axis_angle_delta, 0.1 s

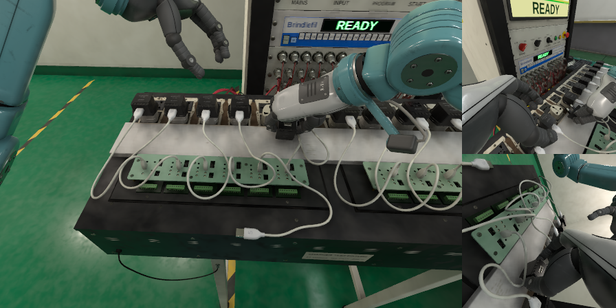R 533 -87 41, 44 -3 -90, 8 100 0, 17, tips 15 25 124, 15 70 125, 6 43 67. L 568 53 152, -29 -55 -78, -88 47 0, 52, tips 15 -13 124, 21 -80 126, 4 -80 125. Camera 214 3 325, 66 3 -75, 4 -100 0

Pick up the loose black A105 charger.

right position: -0.3 0.2 1.2; rotation: 0.00 0.00 1.00 1.5; gripper: 0.2; thumb: 0.5 4.1 -1.8; index: 0.7 -4.1 -1.9; middle: 0.0 0.0 -0.2
left gripper: 5.2; thumb: 0.0 0.0 0.0; index: 0.0 0.0 0.0; middle: 0.0 0.0 0.0
